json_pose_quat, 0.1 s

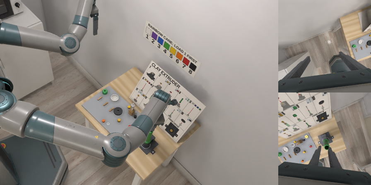R 679 -414 218, 0 0 -100, -33 -94 0, 30. L 675 307 310, 0 0 -100, 0 -100 0, 128. Base. Camera 146 -857 1434, 39 44 -81, 85 -51 13
{"right": {"position": [0.679, -0.414, 0.218], "rotation": [0.001, -0.986, 0.168, 0.001], "gripper": 0.030}, "left": {"position": [0.675, 0.307, 0.310], "rotation": [0.001, -1.000, 0.000, 0.001], "gripper": 0.128}, "base": [0.000, 0.000, 0.000]}

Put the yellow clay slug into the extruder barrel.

{"right": {"position": [0.687, -0.360, 0.236], "rotation": [-0.003, -0.977, 0.211, 0.001]}, "left": {"position": [0.675, 0.308, 0.310], "rotation": [0.000, -1.000, 0.000, 0.001]}}
